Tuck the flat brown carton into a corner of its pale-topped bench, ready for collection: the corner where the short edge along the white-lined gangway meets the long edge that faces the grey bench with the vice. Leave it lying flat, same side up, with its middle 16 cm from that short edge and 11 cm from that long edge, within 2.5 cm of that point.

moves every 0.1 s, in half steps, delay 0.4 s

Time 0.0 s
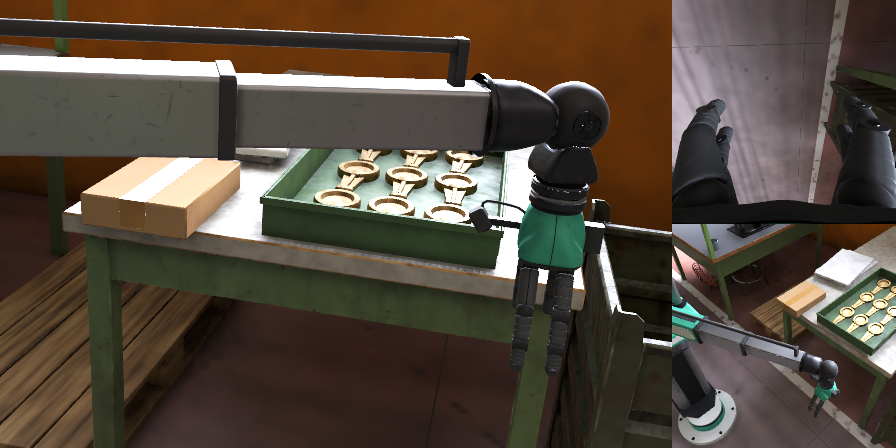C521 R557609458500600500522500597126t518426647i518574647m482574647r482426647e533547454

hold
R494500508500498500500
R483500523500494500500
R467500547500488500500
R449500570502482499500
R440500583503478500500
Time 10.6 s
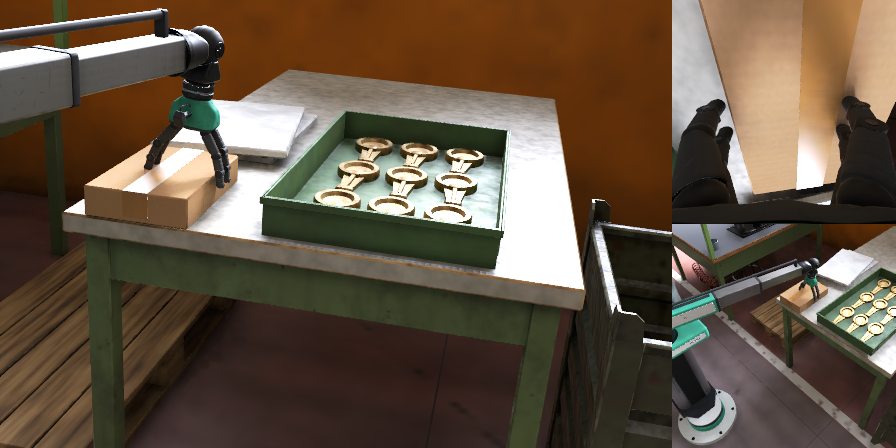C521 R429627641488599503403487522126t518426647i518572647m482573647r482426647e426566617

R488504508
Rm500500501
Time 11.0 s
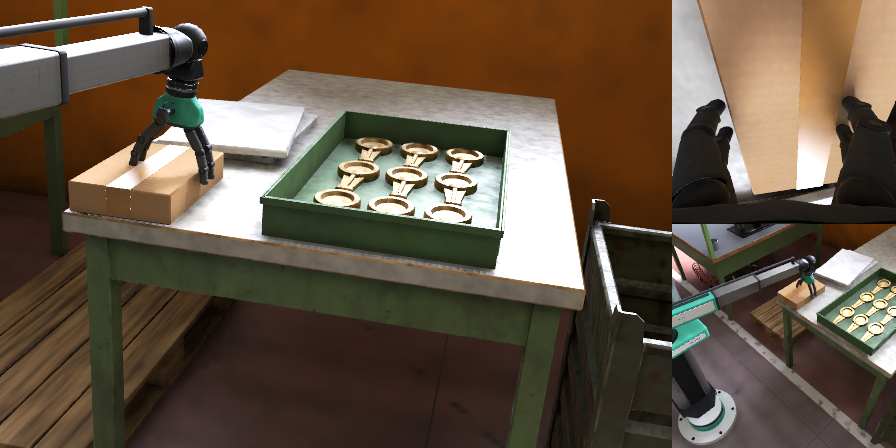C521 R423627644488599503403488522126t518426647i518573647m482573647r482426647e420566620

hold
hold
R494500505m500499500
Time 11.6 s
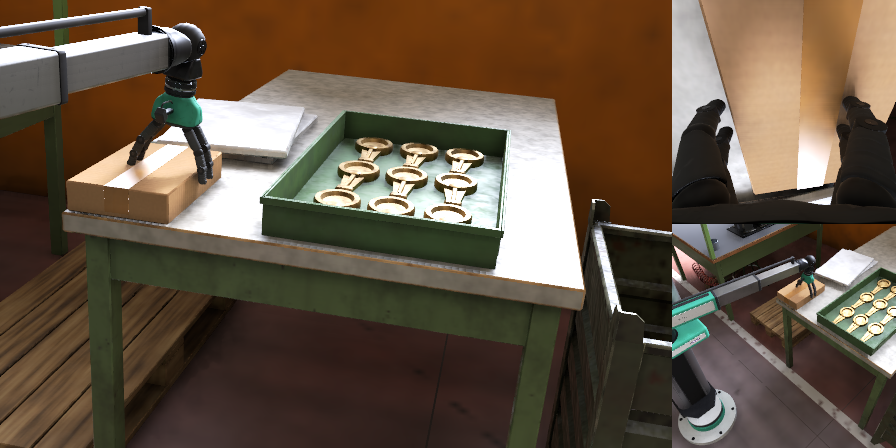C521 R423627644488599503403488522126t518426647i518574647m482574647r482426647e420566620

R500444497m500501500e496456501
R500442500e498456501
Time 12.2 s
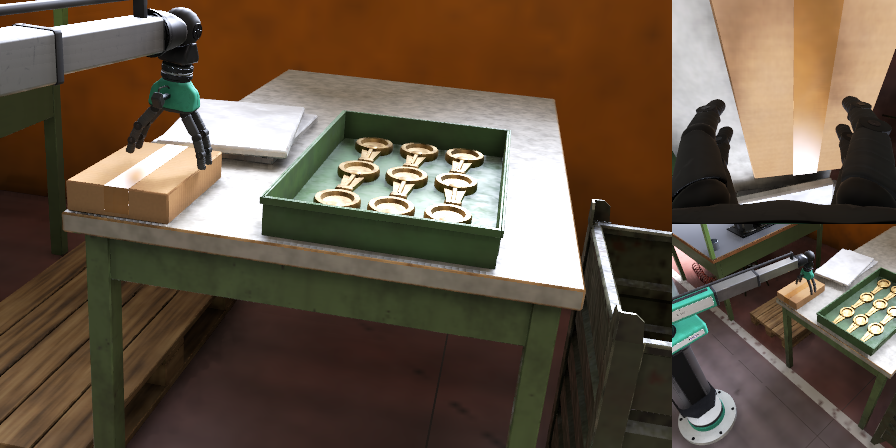C521 R422616645491600502403490522126t518426647i518574646m482574647r482426647e418555620

R500444500e501456502
R500450500e498456501
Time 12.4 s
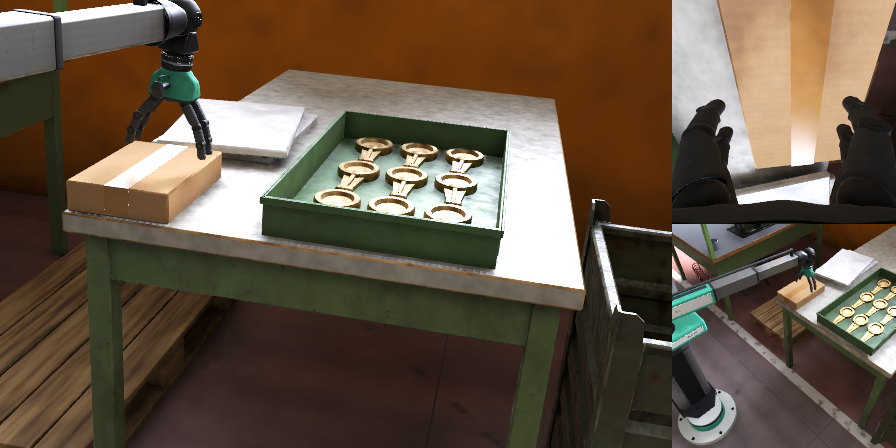C521 R422612645491600502403490522126t518426647i518574646m482574647r482426647e418550620

R501462502e497460503
R500480500e498478501
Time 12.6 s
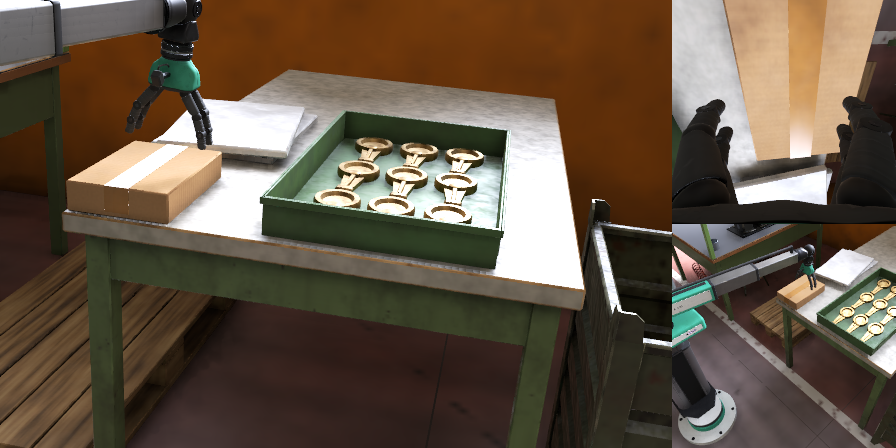C521 R422606645491600502403491522126t518426647i518574646m482574647r482426647e418545620

R500496500
hold
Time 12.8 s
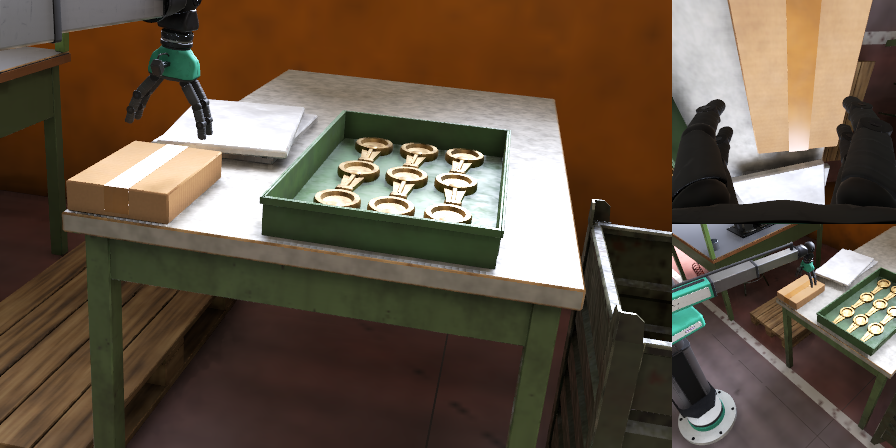C521 R422602645491600502403491522126t518426647i518574646m482574647r482426647e418540620

hold
hold
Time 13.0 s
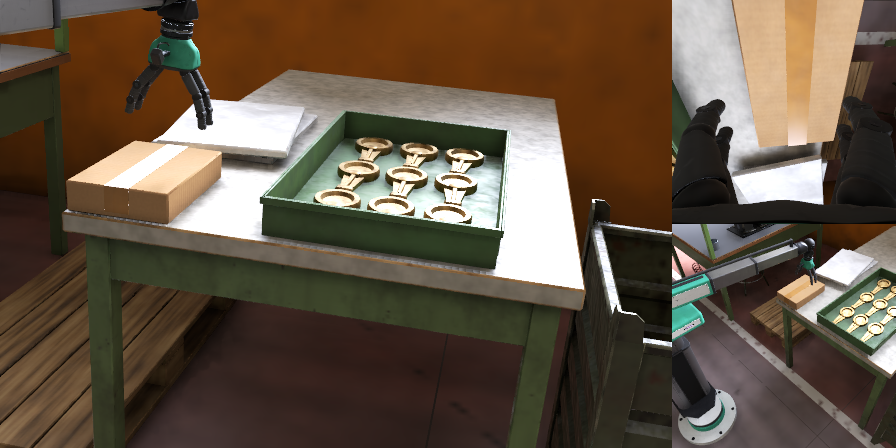C521 R422599645491600502403491522126t518426647i518574646m482574647r482426647e418537620

hold
hold
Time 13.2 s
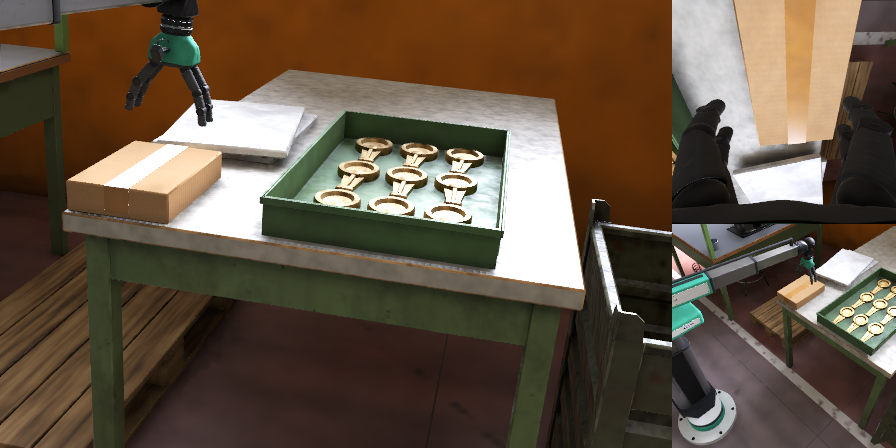C521 R422599645491600502403491522126t518426647i518574646m482574647r482426647e418537620

hold
hold
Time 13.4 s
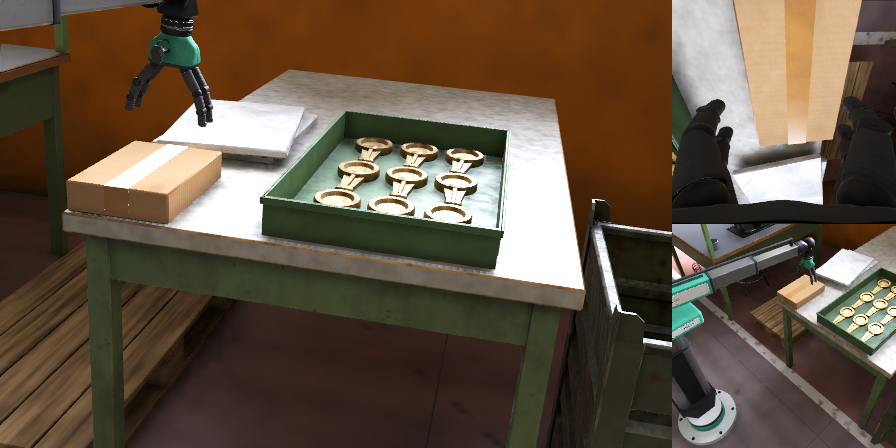C521 R422599645491600502403491522126t518426647i518574646m482574647r482426647e418537620

hold
hold
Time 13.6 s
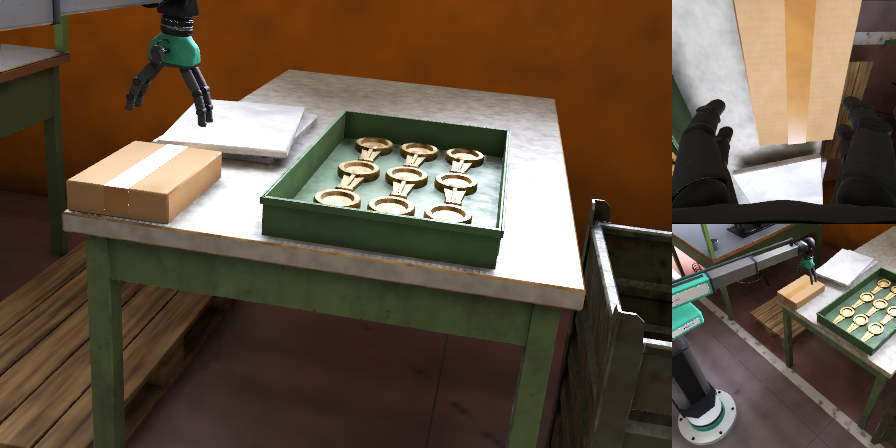C521 R422599645491600502403491522126t518426647i518574646m482574647r482426647e418537620

hold
hold
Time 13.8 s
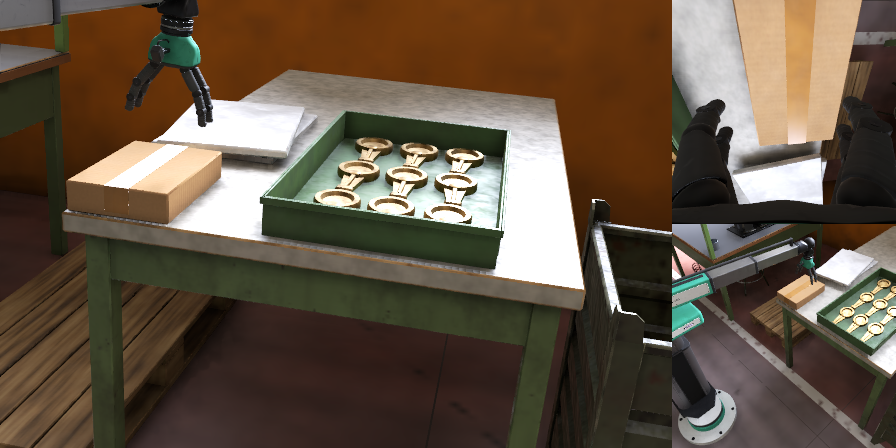C521 R422599645491600502403491522126t518426647i518574646m482574647r482426647e418537620

hold
hold
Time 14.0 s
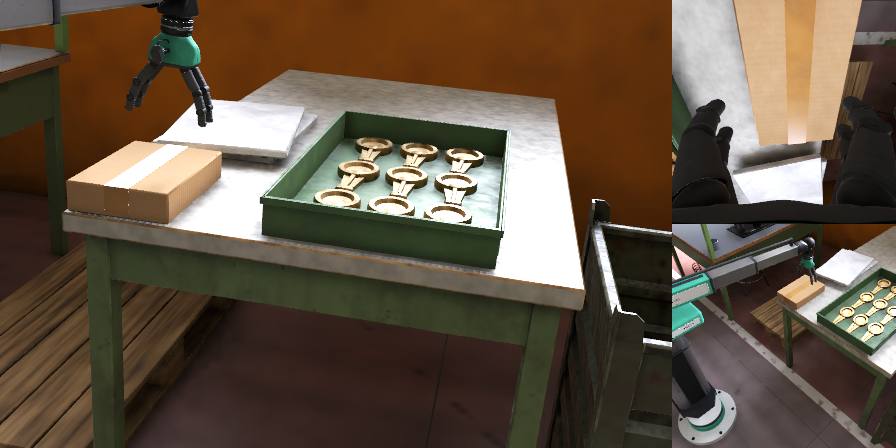C521 R422599645491600502403491522126t518426647i518574646m482574647r482426647e418537620

done
